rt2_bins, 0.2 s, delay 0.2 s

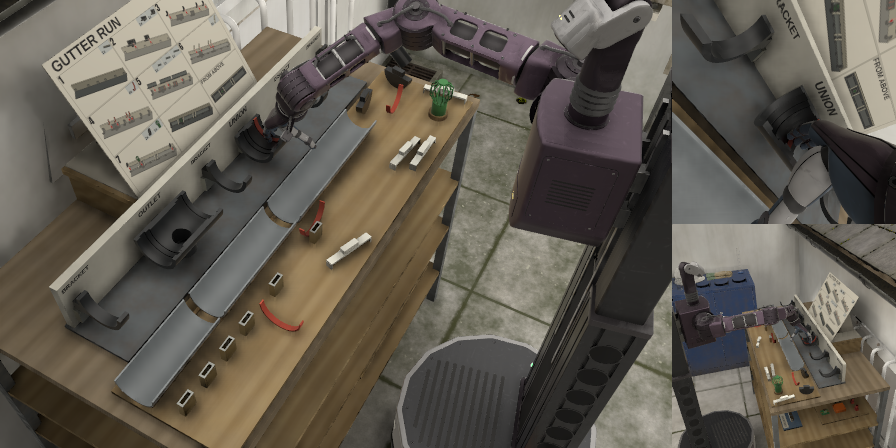R 595 -141 77, -31 -25 -92, 94 -23 -26, 81, tips 13 -17 99, 18 96 100, 3 96 101, -10 97 98, -24 95 81. Base. Camera 187 924 1116, 18 -63 -75, -96 -29 2

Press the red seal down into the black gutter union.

0 127 129 132 136 126 126 0 128 128 128 128 128 128 128 128 128 128 128 128 128 128 128 128 128 128
